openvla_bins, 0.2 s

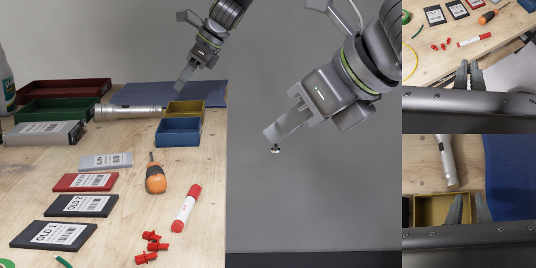R -54 -123 1329, -55 79 28, 5 -31 95, 21. L 92 -3 642, -57 49 65, 62 -26 74, 5. Camera 356, -5 -95 -30

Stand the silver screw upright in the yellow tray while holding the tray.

128 128 128 128 128 128 48 128 128 128 128 128 128 0
